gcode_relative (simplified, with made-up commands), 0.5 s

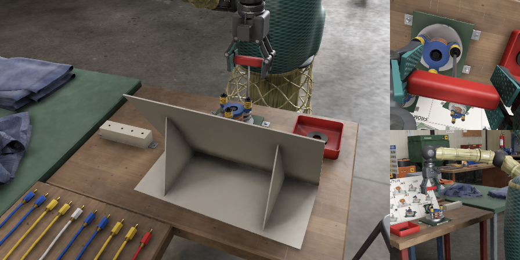R 722 81 205, 1 0 -100, 10 100 0, 82. Camera 1534 290 658, -71 -34 -62, -38 92 -7

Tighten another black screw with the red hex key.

G91 G1 X-2.2 Y0.1 Z-3.8 A0.0 B0.4 C5.4 S72.6
